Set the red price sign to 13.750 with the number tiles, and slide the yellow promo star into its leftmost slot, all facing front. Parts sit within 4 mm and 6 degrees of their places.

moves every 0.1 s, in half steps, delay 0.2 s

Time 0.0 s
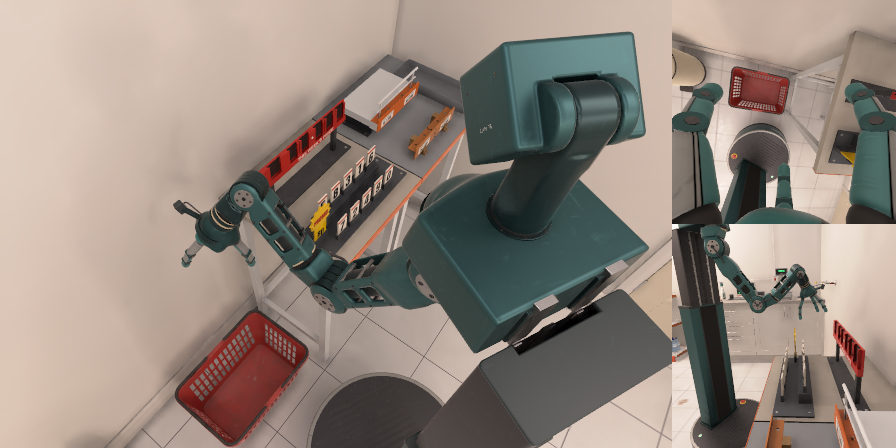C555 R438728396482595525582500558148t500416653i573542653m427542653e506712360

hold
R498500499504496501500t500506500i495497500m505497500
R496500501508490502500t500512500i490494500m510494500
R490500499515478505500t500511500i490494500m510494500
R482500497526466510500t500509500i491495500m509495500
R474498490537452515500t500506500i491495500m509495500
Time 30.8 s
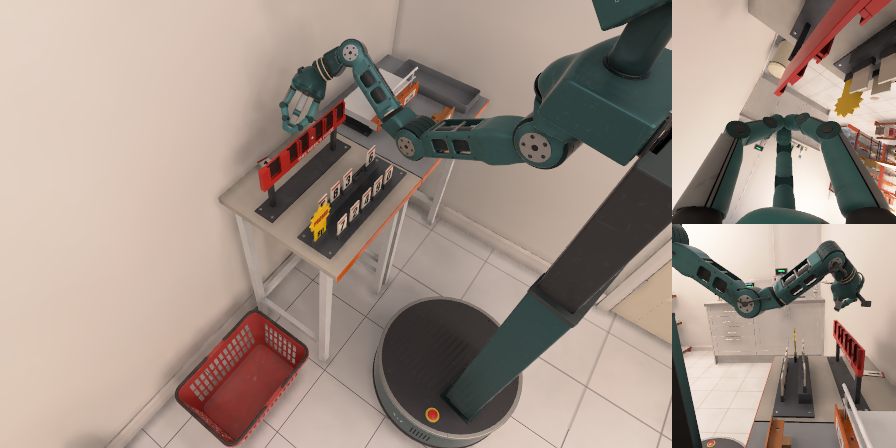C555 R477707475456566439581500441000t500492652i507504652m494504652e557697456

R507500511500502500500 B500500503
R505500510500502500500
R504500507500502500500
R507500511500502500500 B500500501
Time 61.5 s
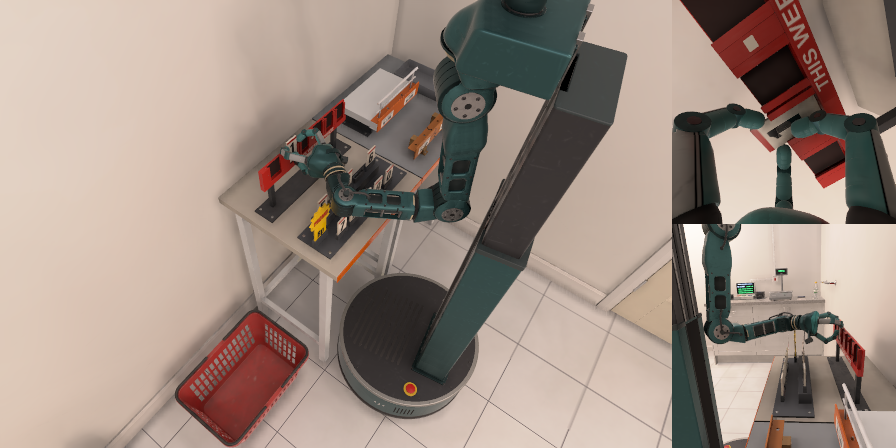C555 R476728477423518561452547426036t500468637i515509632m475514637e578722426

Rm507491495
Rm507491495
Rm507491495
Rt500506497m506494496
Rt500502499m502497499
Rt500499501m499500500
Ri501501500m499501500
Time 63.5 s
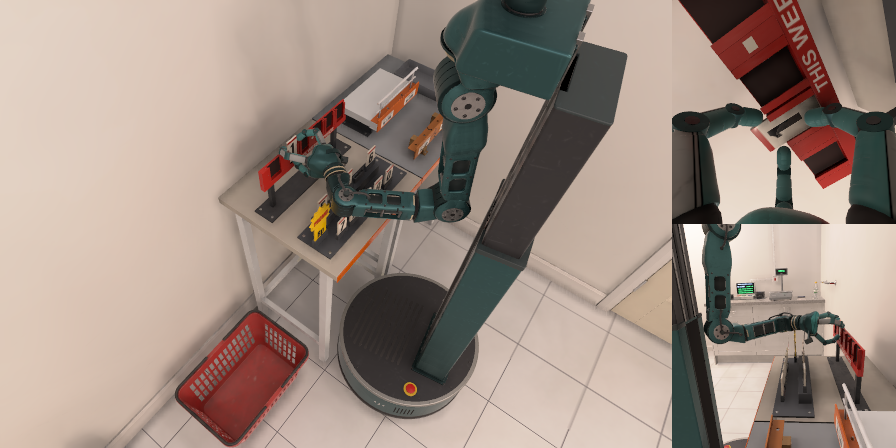C555 R476728477423518561452547426053t500465640i530517640m469518641e578722426

R513496491498500499500
R517490486497500497500
R516484480494500492500
R513480477491500487500
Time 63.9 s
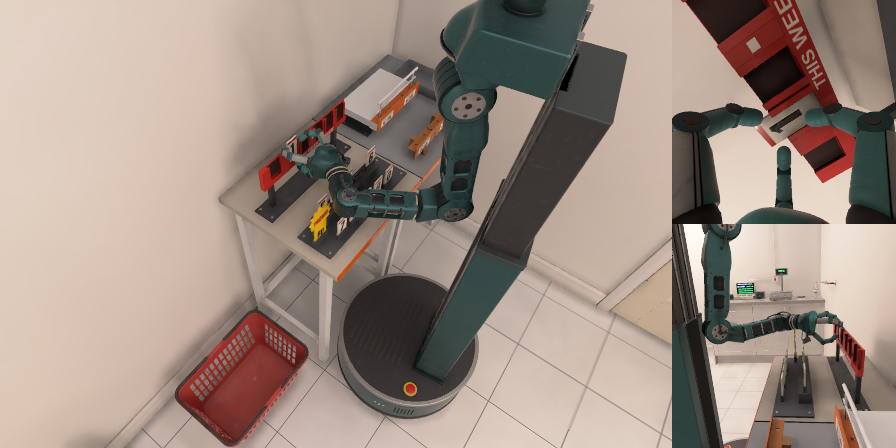C555 R478728475423519561452546425053t500465640i530517640m469518641e580721427

R510476474488500484500
R508472473487500481500
R506470473487500481500
R504470472486500483500
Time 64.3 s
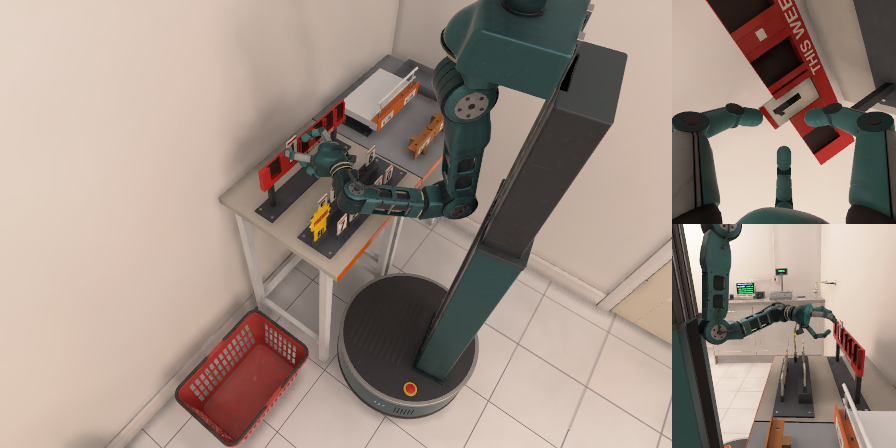C555 R481723470425531559457545422053t500465640i530517640m469518641e582721428

R500476477489500486500
R499480481493500489500
R500486487495500494500
R500492494497500497500
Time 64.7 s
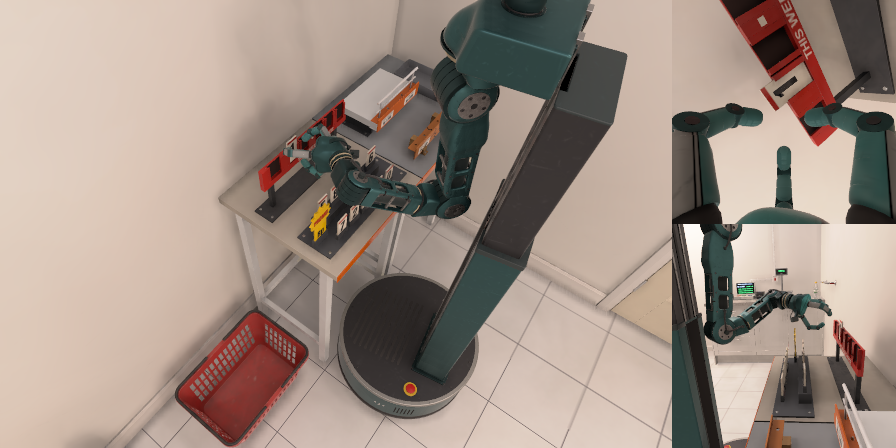C555 R482718464430544556462543418053t500465640i530517640m469518641e578722429

R499496498
hold
R500500500
hold
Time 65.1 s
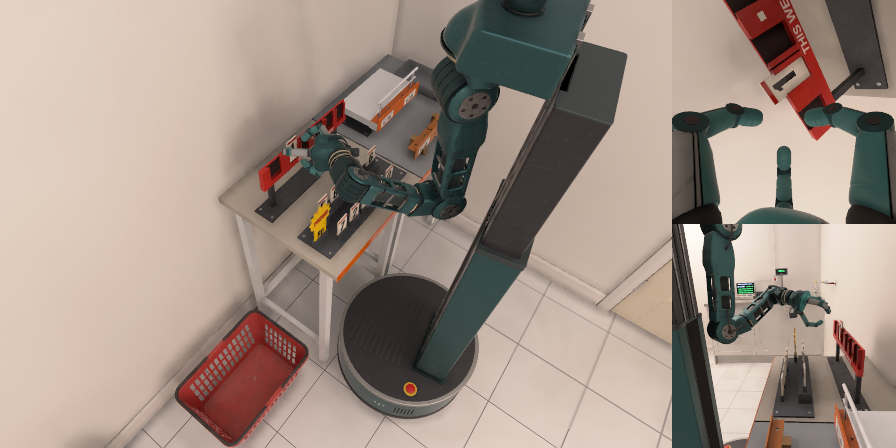C555 R482716463431547555463542417053t500465640i530517640m469518641e575722429

hold
Rt500494505i506503505m495503504
Rt500478512i519511512m482511511
Rt500465513i532519513m468518513
Rt500463507i532518508m468518508
Rt500474502i526515501m474515501
Rt500486499i514508498
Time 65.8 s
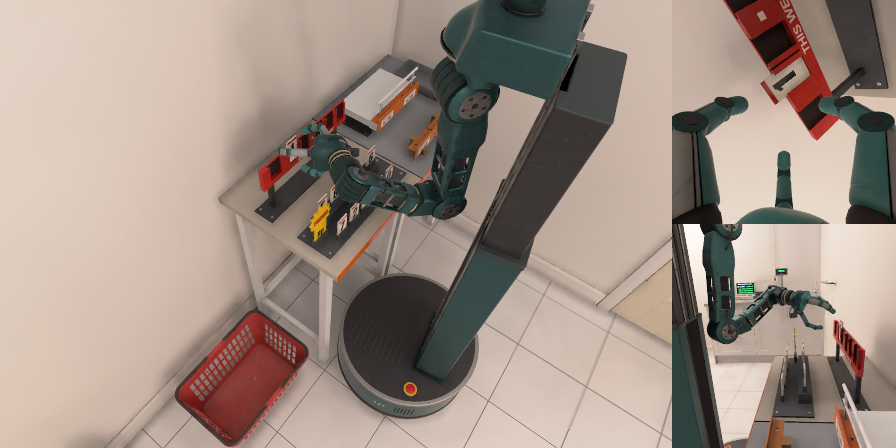C555 R482716463431547555463542417107t500438653i553531654m446531653e575722429

Rt500492498
Rt500496499
R498500499t500504500i498499500m502499500
R492500493496496499500t500517500i493496500m507496500
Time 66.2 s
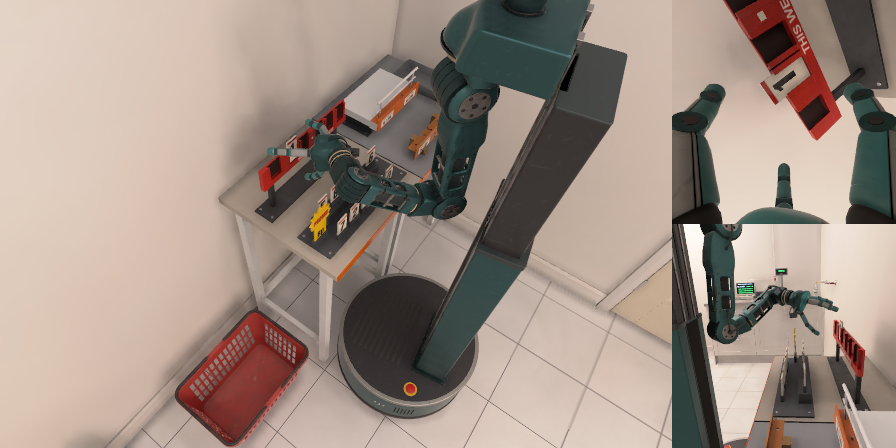C555 R482716463431547555463542417148t500417653i572542653m428542653e575722429

R484502483492492498500t500514500i490494500m510494500
R470500468488484497500t500509499i491495499m509495499
R453500453484476497500t500503499i491495499m509495499
R438496434482468499500t500503500i490494500m510494500
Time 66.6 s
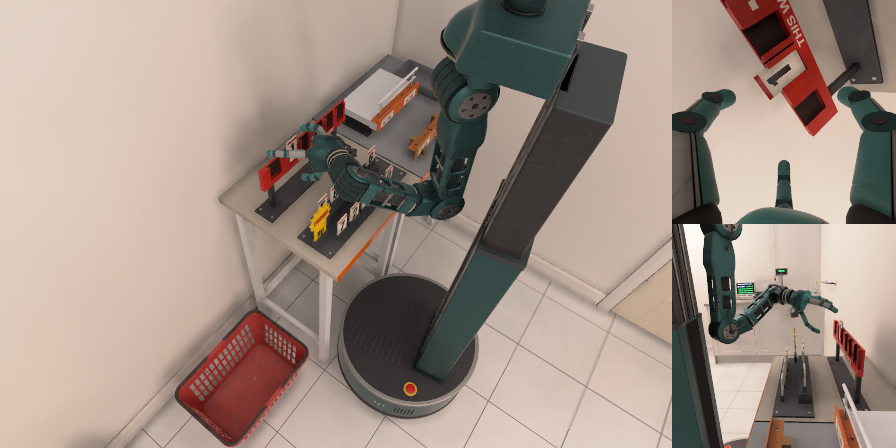C555 R479717460429550550467539414128t500431653i564537653m436537653e574722429

R433490418478462498500t500504500i489494500m511494500
R434482405478456498500t500505500i489494500m511494500
R440478399480452498500t500507500i489494500m510494500
R450476394484450499500t500508500i489494500m511494500
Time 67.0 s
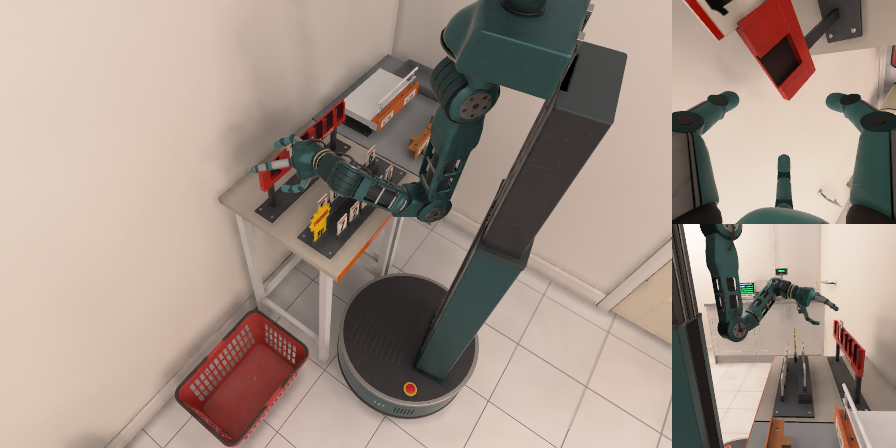C555 R466716444421557523491526404108t500435653i552530652m448530652e565723427

R461474391485448500500t500508500i489494500m511494500
R475476386486446498500t500508500i490494500m510494500
R488478384488444497500t500508500i490494500m510494500
R507486383492442493500t500509500i490494500m510494500
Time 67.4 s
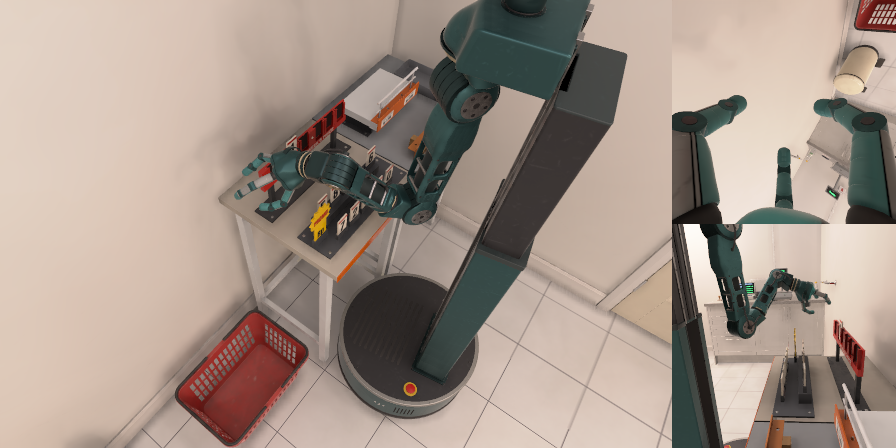C555 R455710420420558486527514405082t500444652i540523652m460523652e556722424

R523496386492440491500t500512500i490494500m510494500
R541506391493438489500t500512500i490494500m510494500
R557516398493438488500t500512500i490494500m510494500
R573526409496440484500t500512500i491495500m510494500
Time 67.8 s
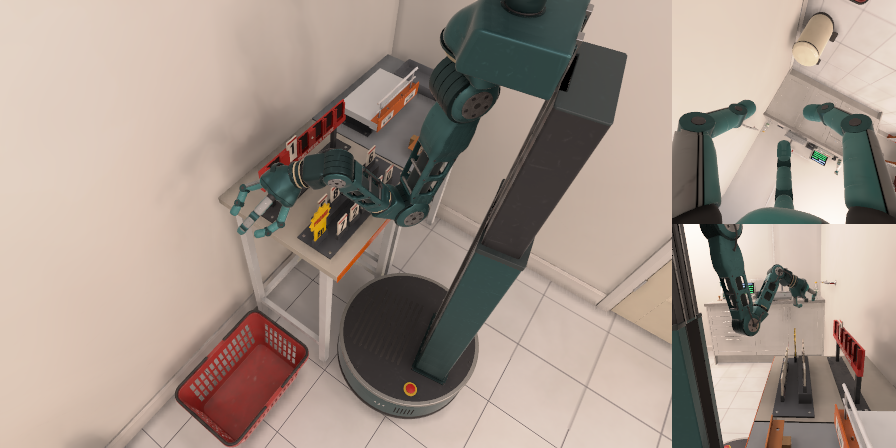C555 R458708393437560450566506425057t500456653i528516652m471517653e551722423

R585532419499442483500t500512500i496497500m505497500
R593538432499444483500t500512500i496498500m504498500
R600540444497446480500t500502499i497498499m504498499
R605540456498448479500t500508497i486492494m514492494
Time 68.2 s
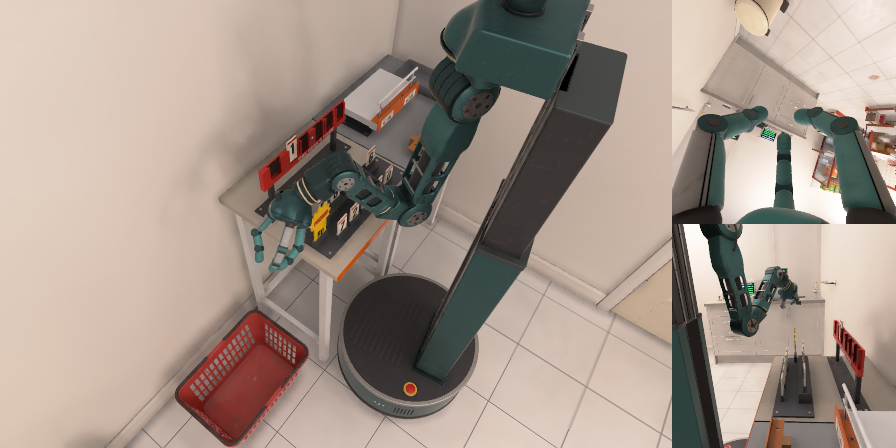C555 R475713373471563428591496460033t500471653i520511653m481511653e552722423

R611540464497450480500t500504500i499500500m501500500
R614538473496450480500t500507498i494496497m506496497
R616532482496450480500t500513495i487492492m513493492
R615526490496452480500t500500501i504503502m495503502
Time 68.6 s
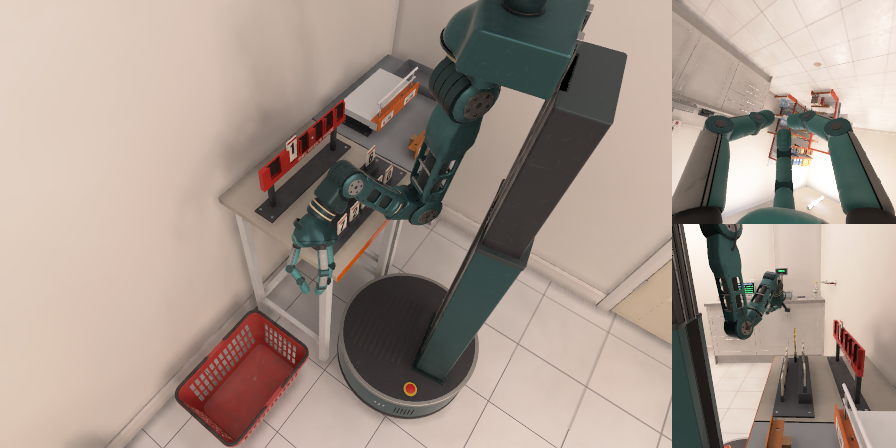C555 R499722363509564423598483497017t500479651i513507650m488507650e559723425

R612520495493454481500t500497503
R598514502492460483500
R578508504494470486500m495503502
R551504505495480490500
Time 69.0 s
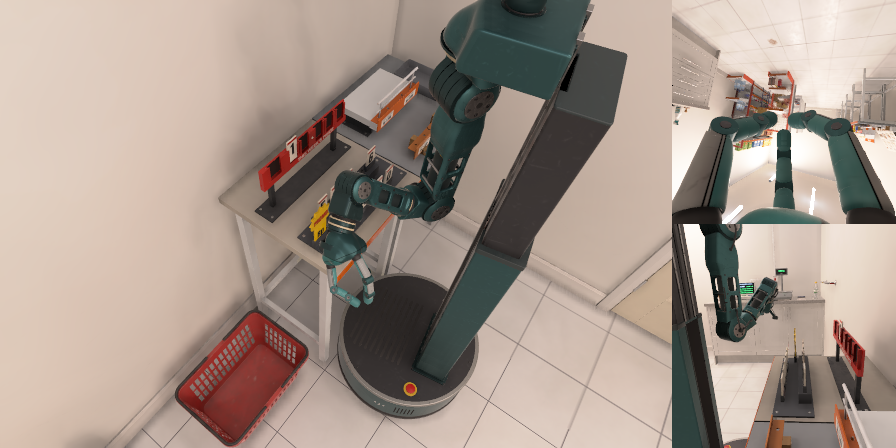C555 R524727361543557430590471531019t500481652i514508651m485509651e567723428

R530504505497486495500
R512502501499494498500
hold
R500500500
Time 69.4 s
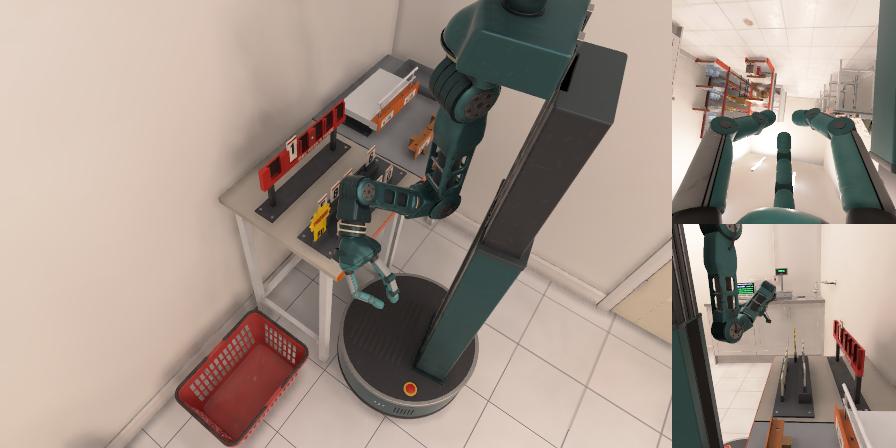C555 R535727362555552435583467545024t500480653i517510652m483510652e571722429

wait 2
B496500495
B490500485
B483500473
B476501461
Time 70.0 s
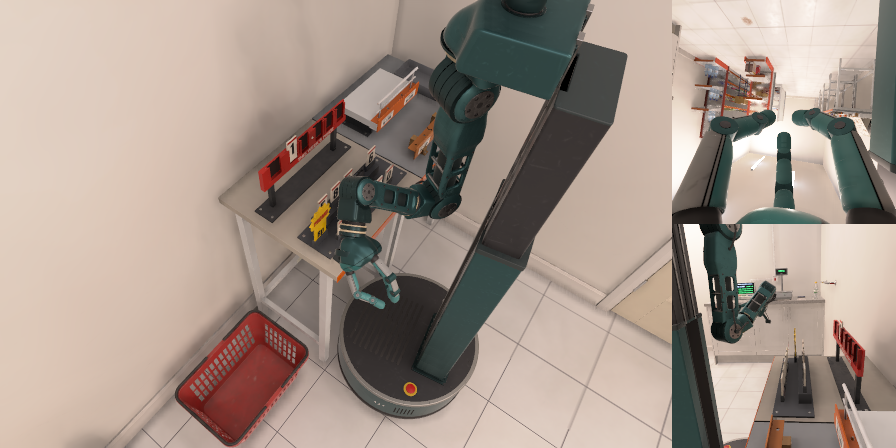C555 R535727362555551434583467544024t500480653i517510652m483510652e572722429

B469501451
R502500501 B464502444
B460502437
B455503431
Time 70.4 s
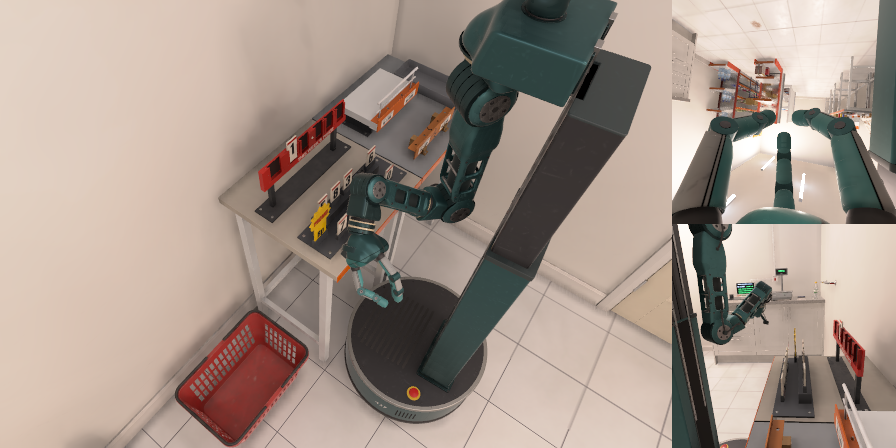C555 R538727363548551429587467535024t500480653i517510652m483510652e582722425

B452503426
B450504423
B450504422
B449504422
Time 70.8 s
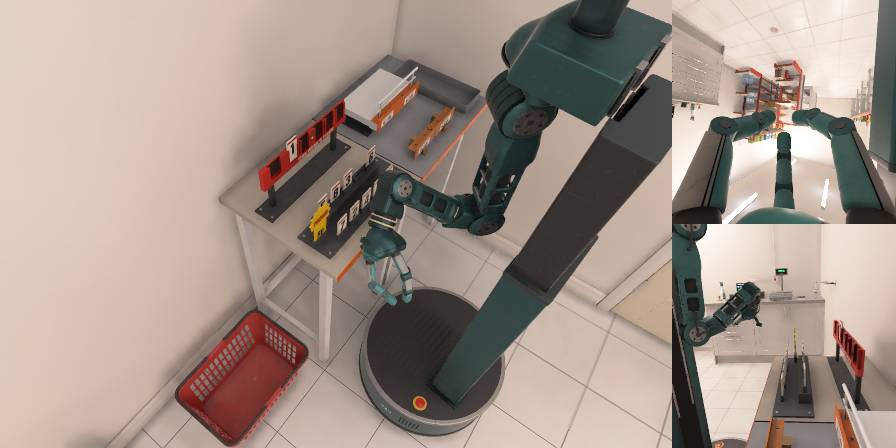C555 R543727363532551420593467516024t500480653i517510652m483510652e599722415

R498500499 B451504425
B453504427
B456503433
B460503440
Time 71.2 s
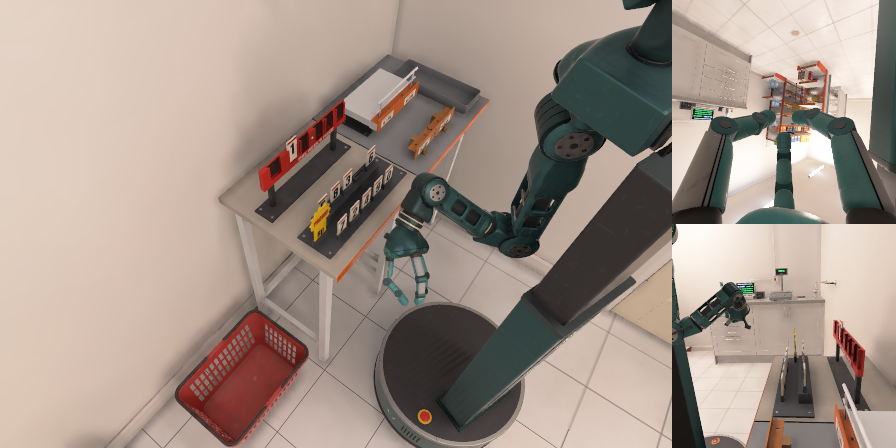C555 R550727362513551415594467494024t500480653i517510652m483510652e617722399

B465502446
B470502455
R498500501 B477501465
B484501476
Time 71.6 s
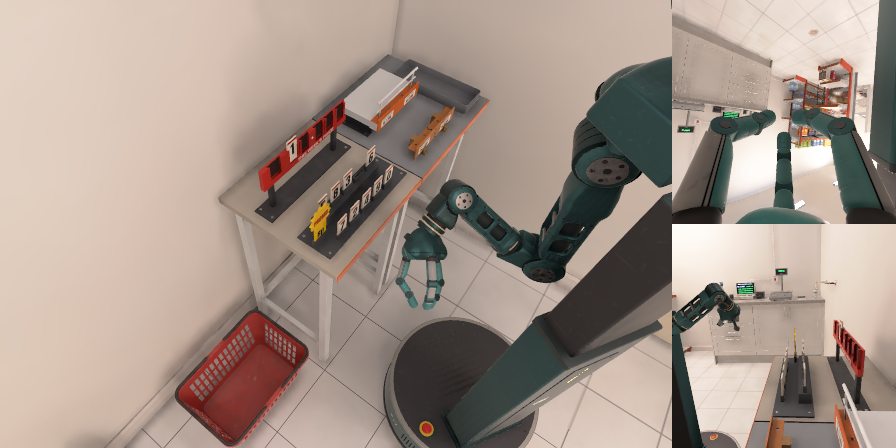C555 R555727359496551414591467476024t500480653i517510652m483510652e627722383

B491501486
R499500502 B498501492
B507501489
B517500478
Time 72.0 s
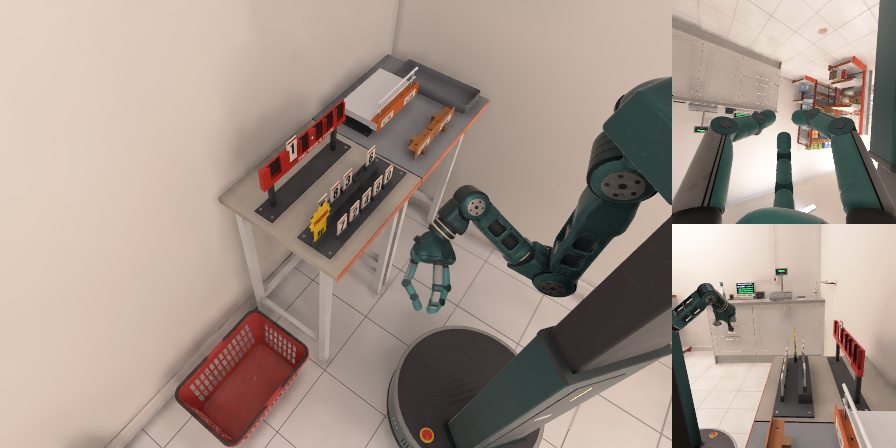C555 R557727357489552415589467469024t500480653i517510652m483510652e631722376

B528500463
B537499450
R500500508 B545498440
B551497432
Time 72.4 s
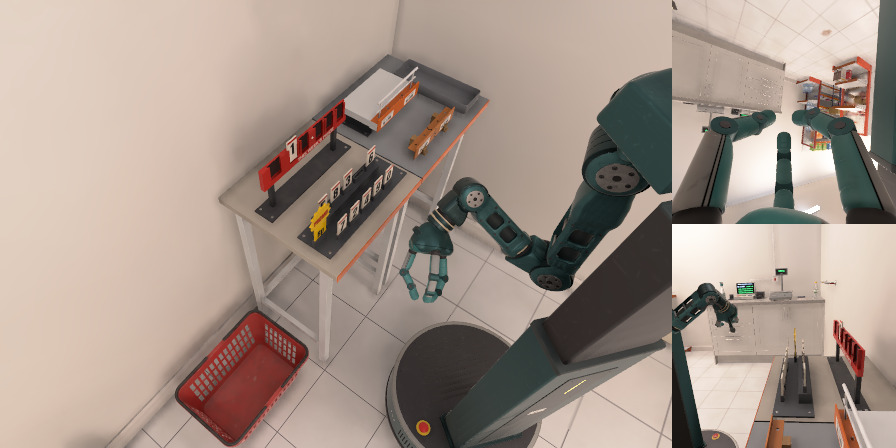C555 R555727366485552416587467464024t500480653i517510652m483510652e630722382

R501500504 B557496427
B561495422
B563495421
B564495420
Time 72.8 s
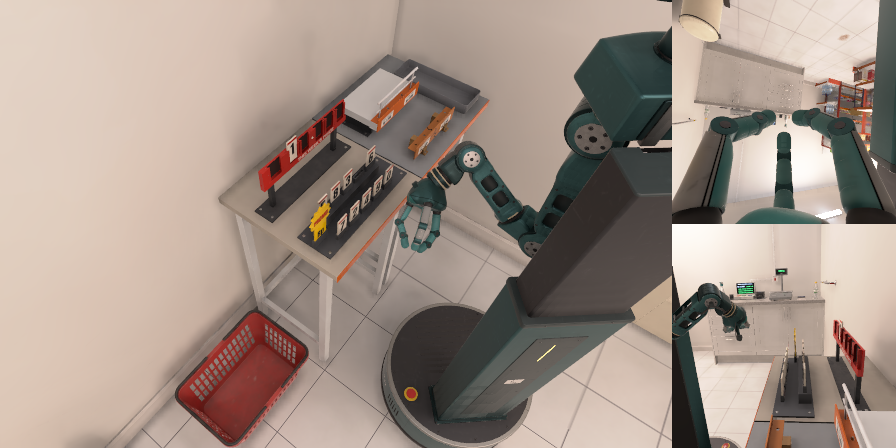C555 R553727402470552420579467449024t500480653i517510652m483510652e630722403

B563495422
B560495425
B556495431
B551496439
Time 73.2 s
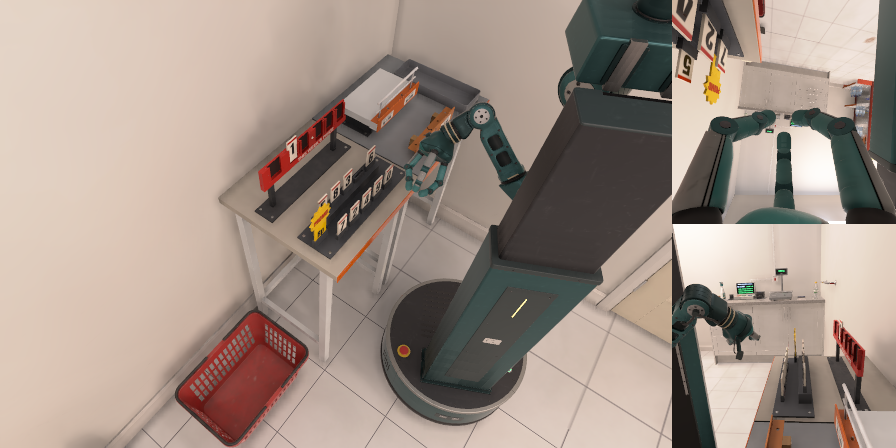C555 R561727447452551429565466432024t500480653i517510652m483510652e636722429

B543497450
B534497461
B526498471
R496500493 B516498485
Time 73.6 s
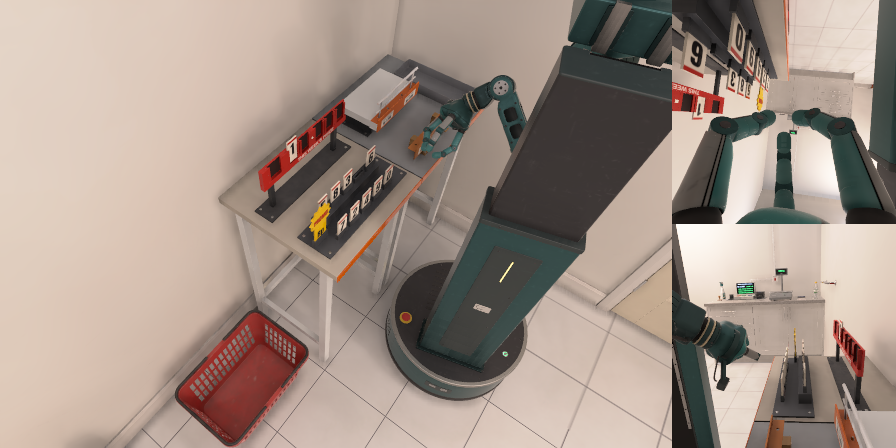C555 R576727480439551439551466421024t500480653i517510652m483510652e645722448

B506499496
hold
hold
hold
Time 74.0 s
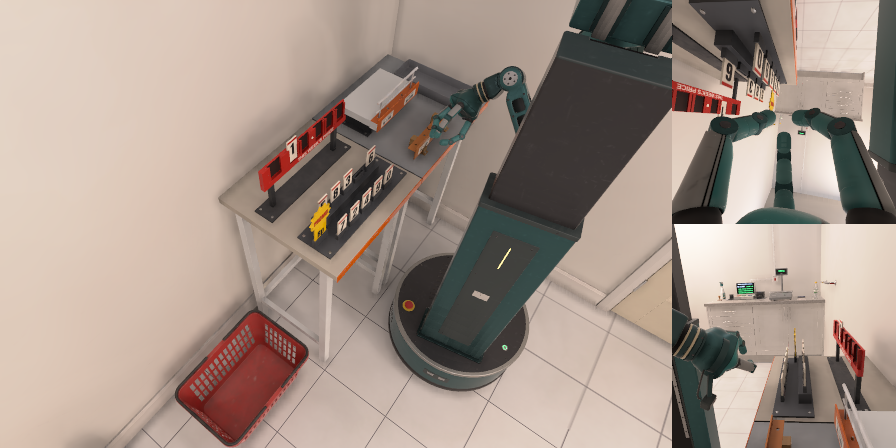C555 R581727490436551443546466418024t500480653i517510652m483510652e649722454

hold
B500500500
R500506500
R498520499e500518500
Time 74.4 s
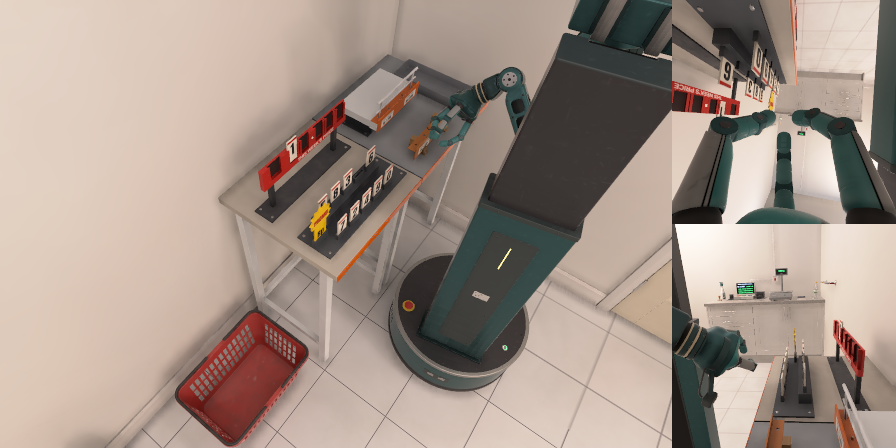C555 R581727489436551443546467418024t500480653i517510652m483510652e649722454

R499536498e500536500
R500542500e500544500
R502540501e500542500
R502532501e499538504
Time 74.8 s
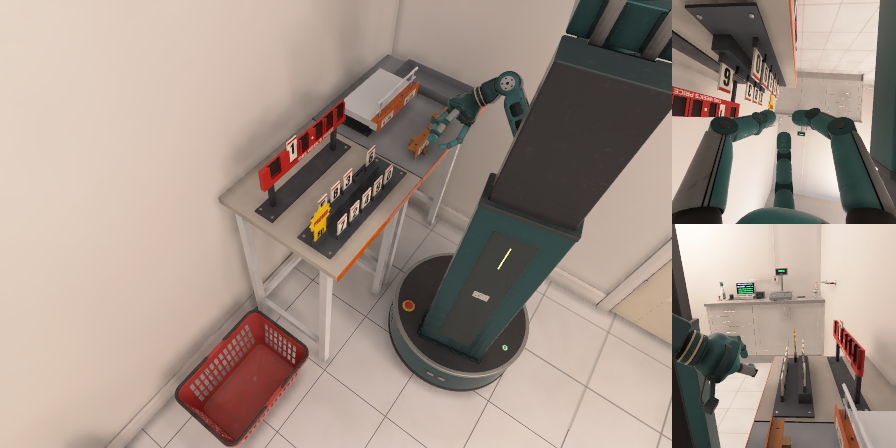C555 R580732489436551443546467418024t500480653i517510652m483510652e649726454

R500516500e499522504
hold
hold
hold
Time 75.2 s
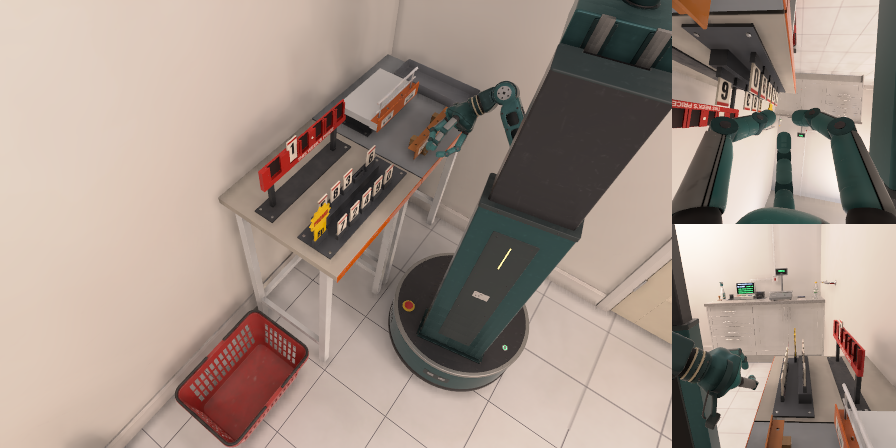C555 R581738489436551443546467418024t500480653i517510652m483510652e649734454

hold
R487494496
R469488491502498501500
R447486482504494501500
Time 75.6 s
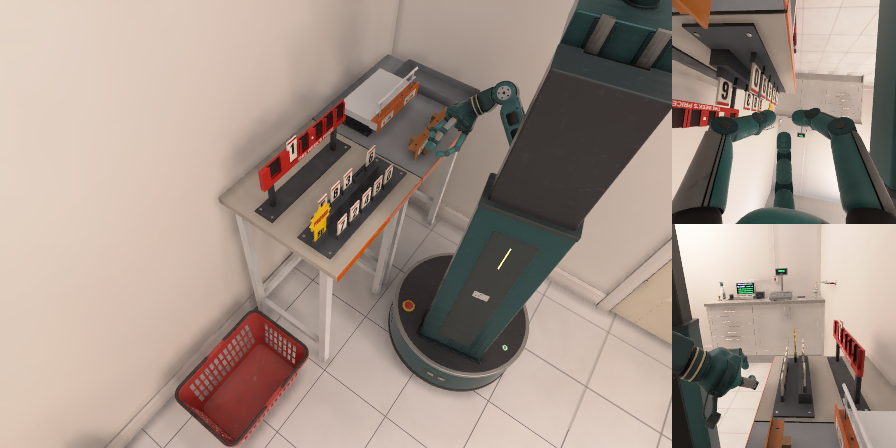C555 R580738489436551443546467418024t500480653i517510652m483510652e649733454

R430488477508492502500
R421492477511488505500
R419494476513484506500
R418494474515482506500
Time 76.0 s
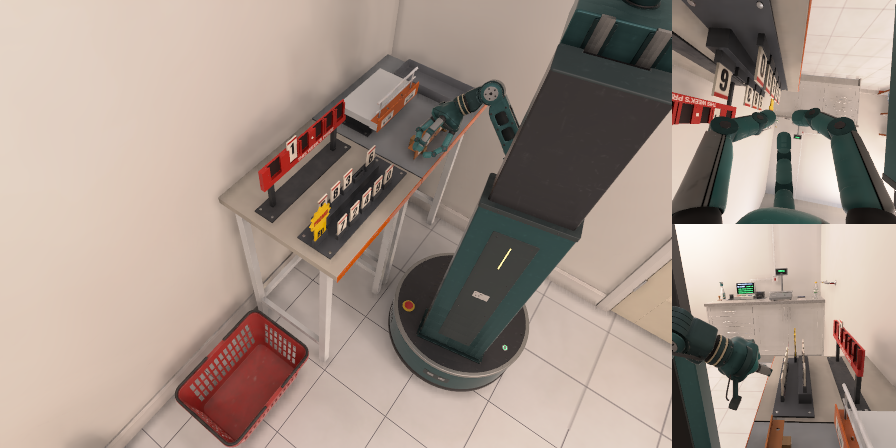C555 R568736485438553442551471419024t500480653i517510652m483510652e647734459

R418496474517480507500
R418498476518478509500
R418498476518478509500
R418500476517478507500
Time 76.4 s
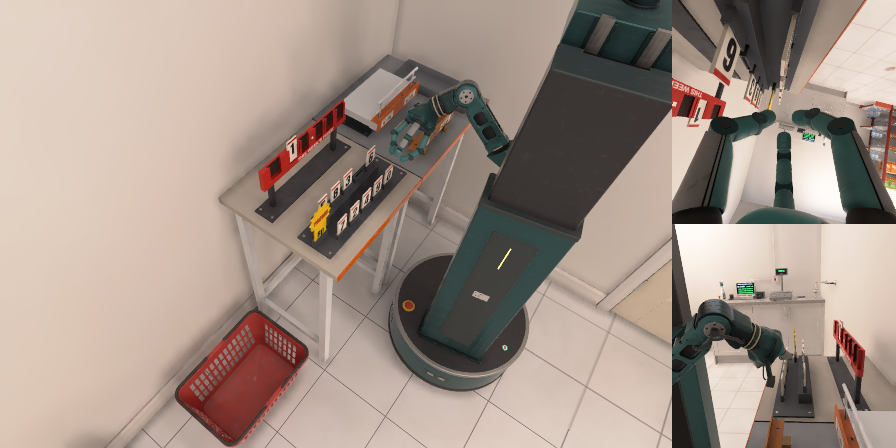C555 R550735480445557440564482425024t500480653i517510652m483510652e640733466

R420504474517480507500
R420508474515484506500
R421510477511486505500
R429516479509490505500
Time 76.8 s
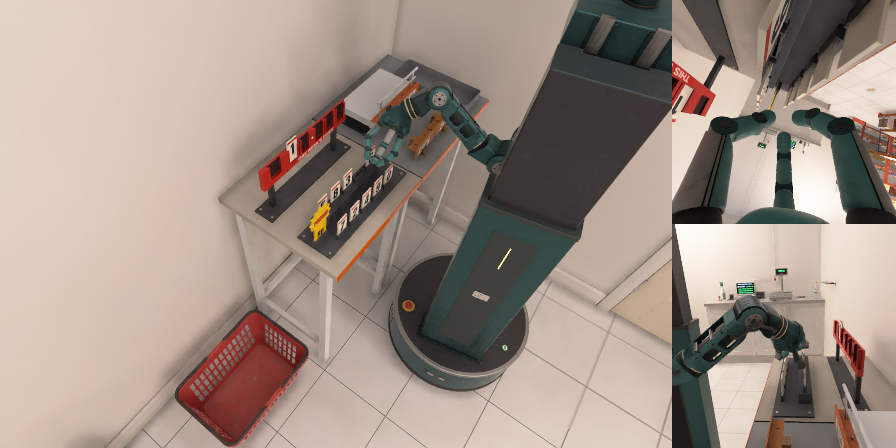C555 R533735474451562438576495435024t500480653i517510652m483510652e627731471

R442522483
R465532490502498501500
R487538496502500501500
R498534499
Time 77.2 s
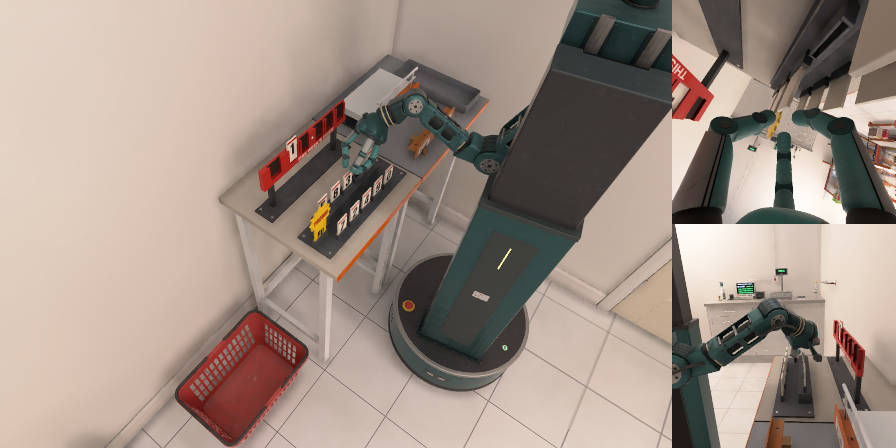C555 R519740470454564439580499440024t500480653i517510652m483510652e617728472

R502524501
hold
R502504501
hold
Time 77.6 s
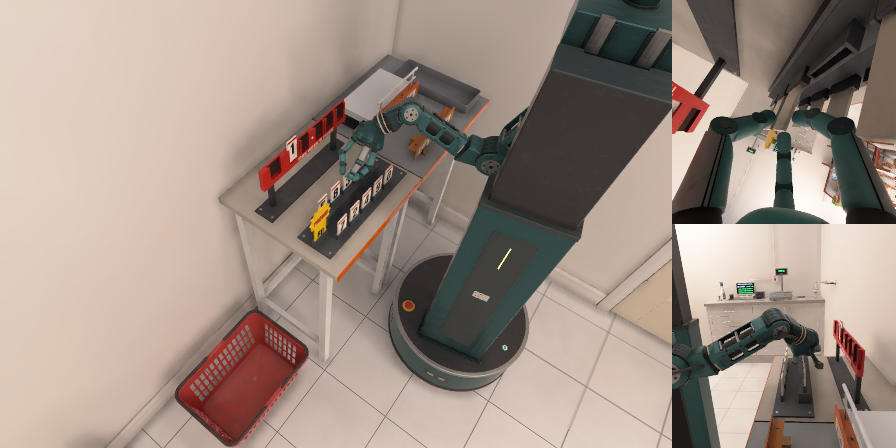C555 R518746469454565439580500440024t500480653i517510652m483510652e617728472

hold
R500502500t500503500i498499500m502499500
R499504502t500506500i496498500m504498500
hold
Rt500506500i496497500m504497500
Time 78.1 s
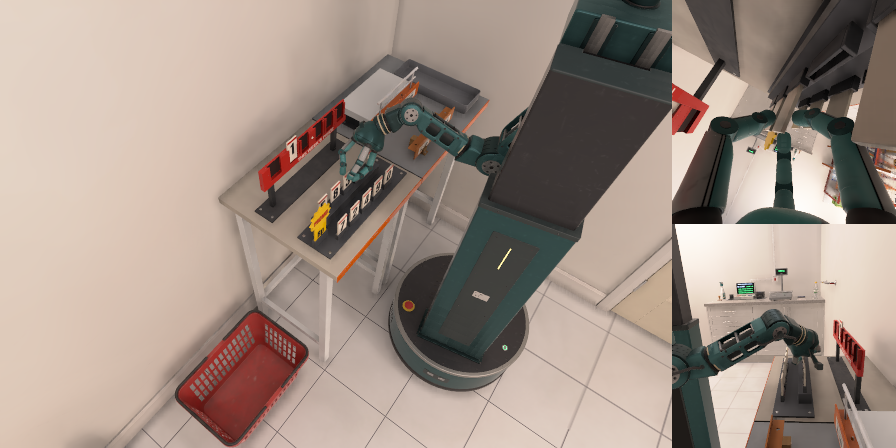C555 R518746470454565439580500440023t500480653i517510652m483510652e618728472

Rt500505500i496497500m504497500
Rt500505500i496497500m504497500
Rt500501500i495497500m505497500
Ri500500499m505497499
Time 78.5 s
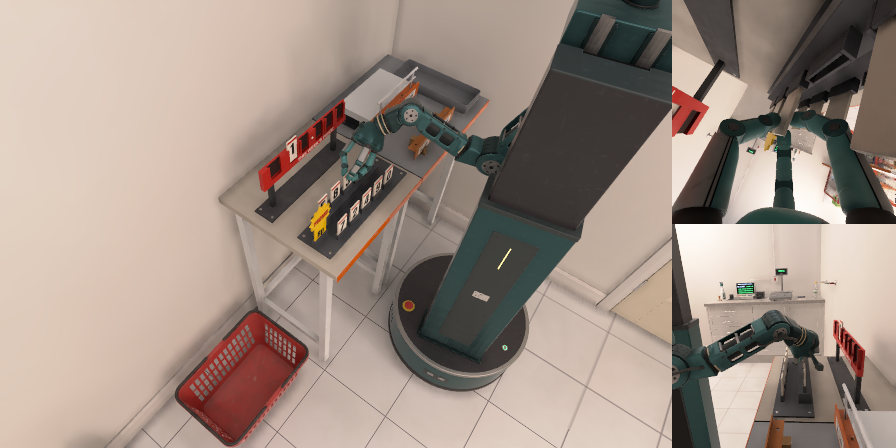C555 R518747470454565439580500440012t500487653i513507653m487507653e618728472

Ri500500499m506497499
R501498498t500506498i495497498m504497498
R502486499t500513494i486492493m511493493
R502474501t500519490i480488488m518489487
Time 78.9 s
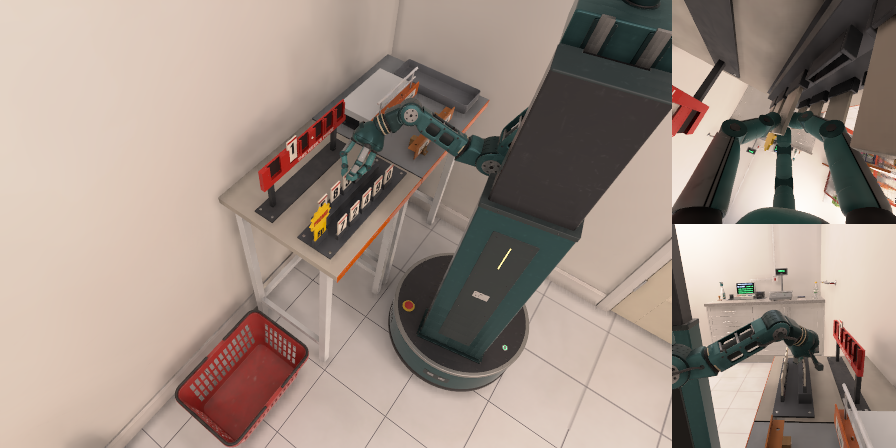C555 R518747470454565439580500440008t500487654i511506652m491505653e618728472

R499462502t500520488i480488486m521488484
R500456500i482489487m519489486
R501462498t500519489i483490488m518489487
R500472500m517489488
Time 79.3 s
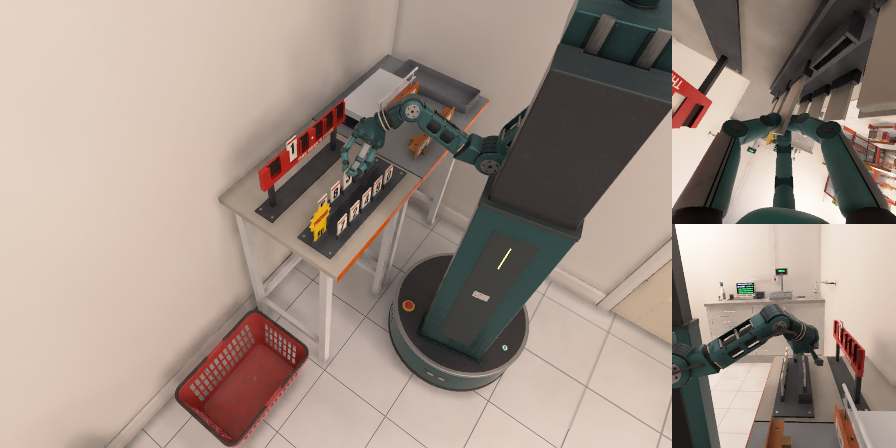C555 R518742470454565439580500439002t500488653i506504651m493504651e616728472

R500482500i484489488m517489488
Ri484489488m516489488
Ri484489488m516488488
Ri484489488m516488488
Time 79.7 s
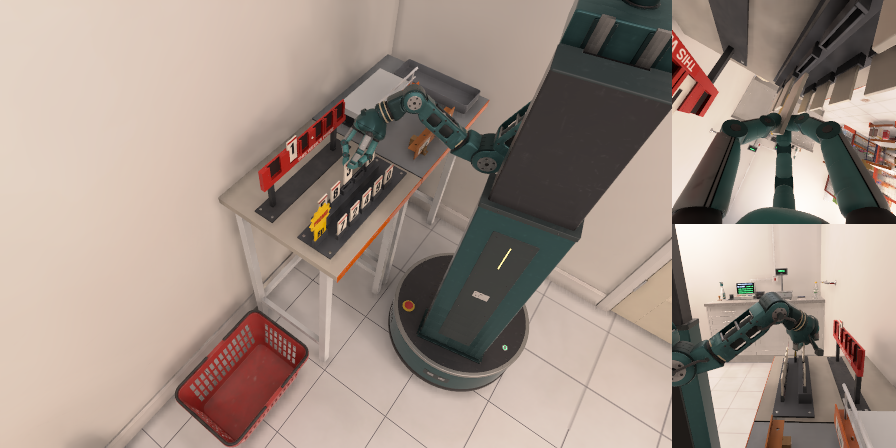C555 R518735470454565439580500439001t500488653i506504651m494504651e614727473

R500498500t500520489i484489488m516488488
R493488504i484488488m516488488
R485474508i484488488m515487488
R470456516i484488488m515487488
R453444526500502500500i484488488m515487488
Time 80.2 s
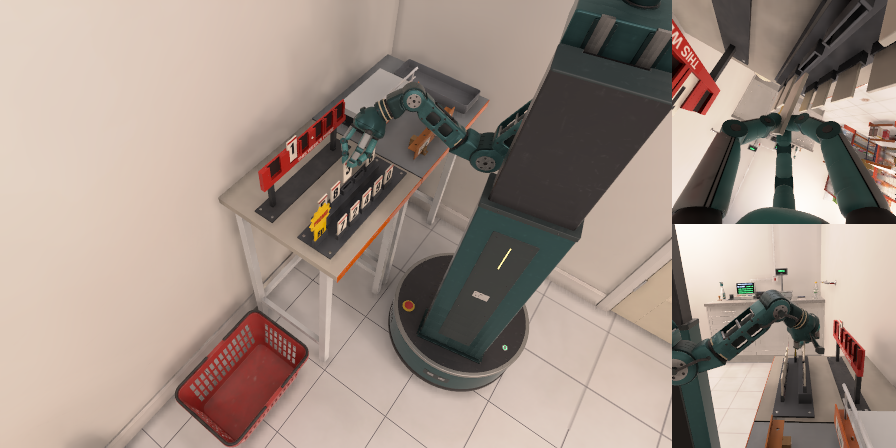C555 R517733470454565439580500440001t500488653i506504651m494504651e613726473

R440436532502502501500i485488488m515487488
R435434535504504501500i485487488m515487488
R432434538i485487488m514486488
R433438537502504501500i485487488m514486488
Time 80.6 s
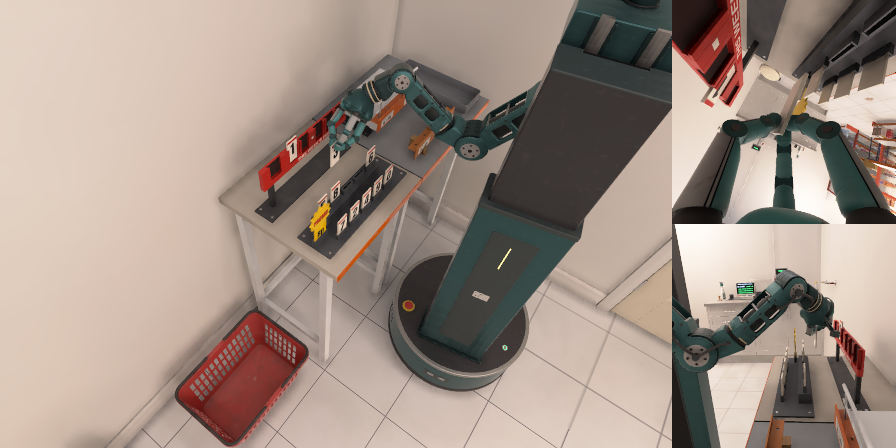C555 R506721476453565440579501439001t500488653i506504651m493504651e602720478

R440446534i485487488m514486488
R447456530502502501500i485487488m514486488
R455470524t500520488i485487488m514486488
R466482517502502501500i485487488m513485489
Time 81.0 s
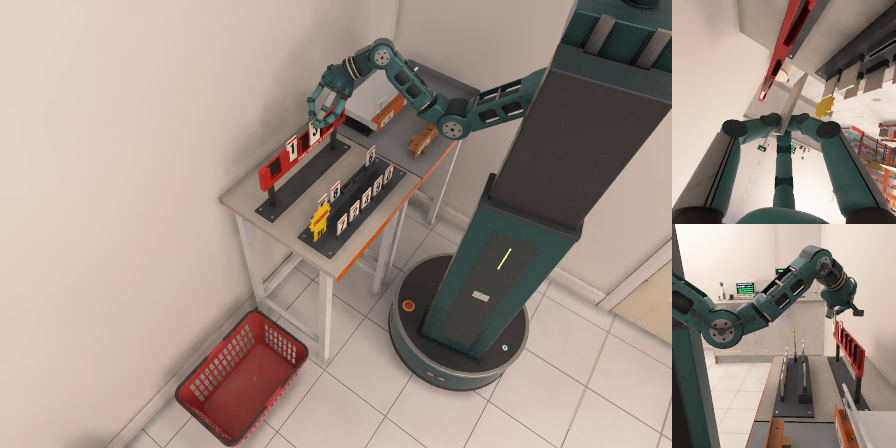C555 R493709484452566442578501437001t500488653i506504651m493504651e588707484

R480496511i486487488m513485489
R492504506i486487488m513485489
R499506502i486486488m513485489
Ri486486489m513485489
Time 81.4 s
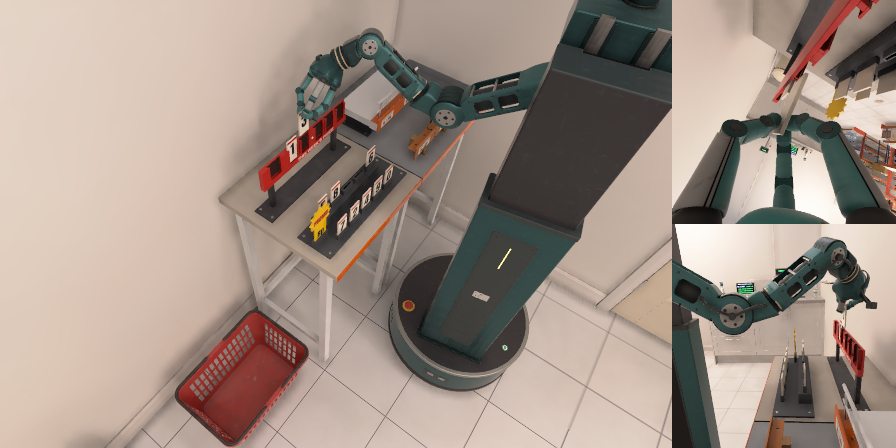C555 R486706487452566443578502437001t500488653i506504651m493504651e582699487

Ri486486489m512485489
Ri486486489m512485489
Ri487486489m512485489
R500504500t500521488i487486489m512485489
R501510498i487486489m512485489
R501516498i487486489m512485490
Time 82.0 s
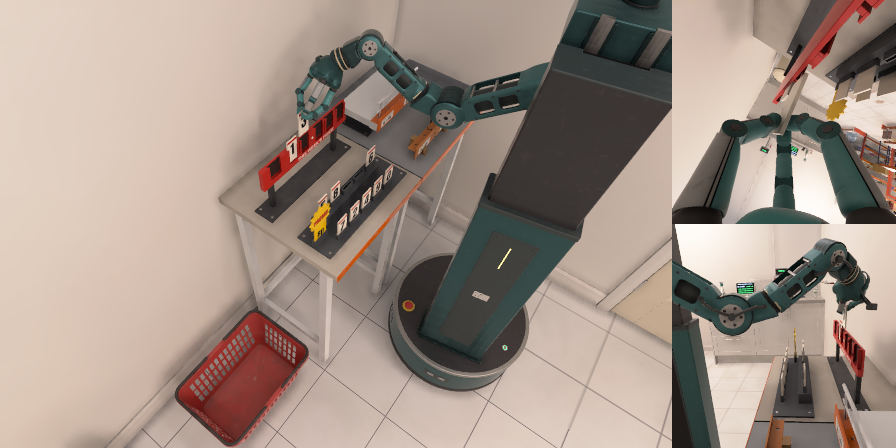C555 R486706487451566443577502437001t500488653i506504651m493504651e582699487

R500518500i487486489m511485490
R500520500i487486489m511484490
R500524500i488486490m511484490
R500534500i488486490m511484490
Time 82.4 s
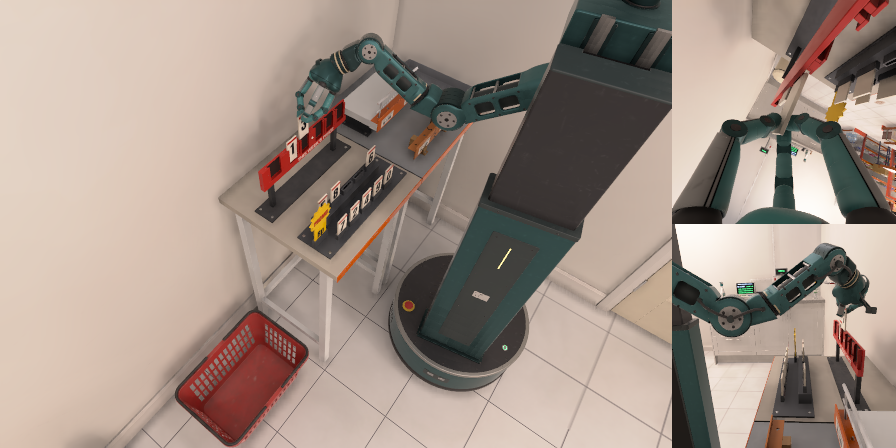C555 R486709487451566443577502437001t500488653i506504651m493504651e583700487

R500542500i488486490m511484490
R500542500i488486490m511484490
R500536500i488486490m510484490
R500526500i488486490m510484490
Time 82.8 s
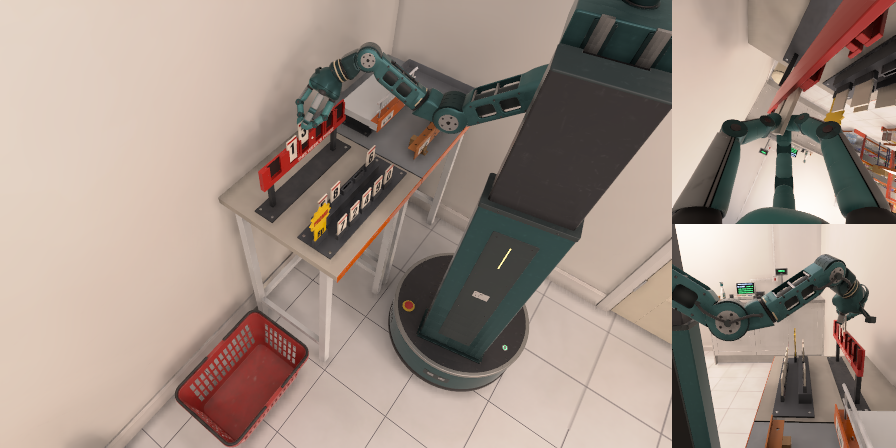C555 R486717487451566443577502437001t500488653i506504651m493504651e585703486

R502518501i488486490m510484490
Ri489486490m510484490
Ri489486490m510484490
Ri489485490m510484490
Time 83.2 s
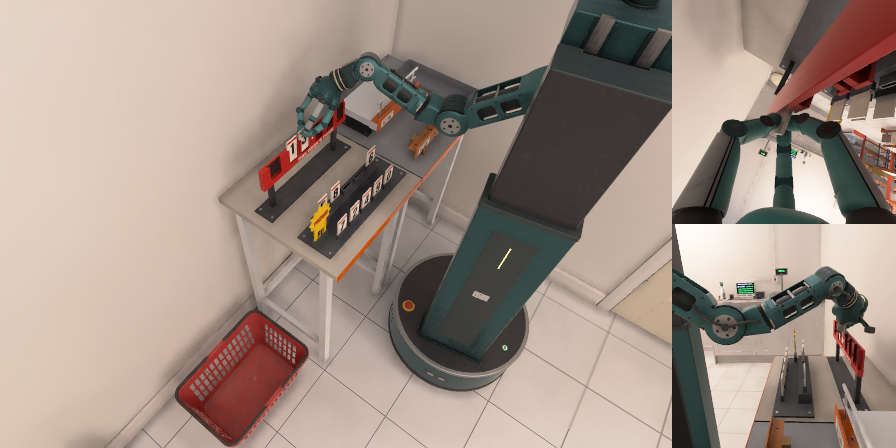C555 R486723487451566443577502437001t500488653i506504651m493504651e586704485

Rt499521487i489485490m510484490
Rt500516491i490491493m508488493
R501498498t500506497i497496498m503496498
Rt500499500i501500500m499500500
R500498500t500499500i501501500m499501500
R500496500t500499500i502501500m498501500
